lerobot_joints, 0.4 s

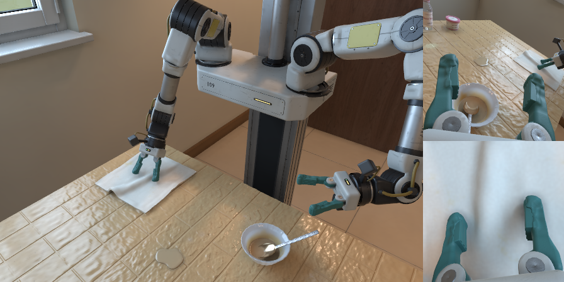R joints -28 64 -22 123 -17 -44 -150, 441 -149 768, 58 10 -81, 17 -98 0, 63. L joints 78 62 25 103 -121 -74 -151, 410 351 951, 67 -74 -7, -74 -67 5, 72. Torso joints 683. Camera 918 493 1403, -66 -52 -55, -62 78 0
{"right_j1.pos": -27.6, "right_j2.pos": 64.1, "right_j3.pos": -21.8, "right_j4.pos": 123.5, "right_j5.pos": -16.7, "right_j6.pos": -43.7, "right_j7.pos": -149.9, "right_grip.pos": 87, "left_j1.pos": 77.9, "left_j2.pos": 61.8, "left_j3.pos": 25.4, "left_j4.pos": 103.0, "left_j5.pos": -121.4, "left_j6.pos": -74.2, "left_j7.pos": -151.4, "left_grip.pos": 100, "t1.pos": 682.5}

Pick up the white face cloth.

{"right_j1.pos": -27.9, "right_j2.pos": 64.2, "right_j3.pos": -21.8, "right_j4.pos": 124.1, "right_j5.pos": -16.3, "right_j6.pos": -44.2, "right_j7.pos": -150.1, "right_grip.pos": 67, "left_j1.pos": 77.8, "left_j2.pos": 61.8, "left_j3.pos": 25.4, "left_j4.pos": 103.0, "left_j5.pos": -121.4, "left_j6.pos": -74.2, "left_j7.pos": -151.4, "left_grip.pos": 100, "t1.pos": 682.4}
